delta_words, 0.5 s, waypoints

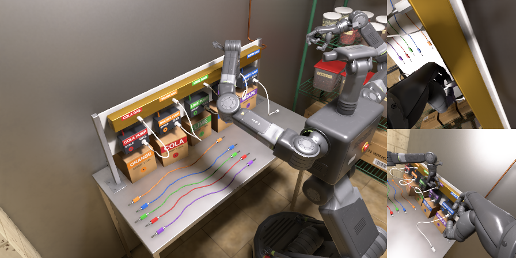R 541 644 1338, -46 88 -12, -86 -41 30, 18, tips 17 24 106, 17 70 108, 6 44 74, -10 40 66, -21 39 59. L 173 754 1344, 46 51 72, 43 -84 32, 0, tips 14 -37 104, 18 -59 109, 6 -45 63, -10 -43 56, -22 -42 51. Base. Camera 1103, -4 64 77, 100 6 0

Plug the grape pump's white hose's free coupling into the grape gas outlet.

R left 2 down 1 away 3 tipaway 0 open 1t500500500i500501499m500500500r500500500l500500499 L near 3 tipaway 0t507476483i507528478m500500501r500500501l501501501 B500500500
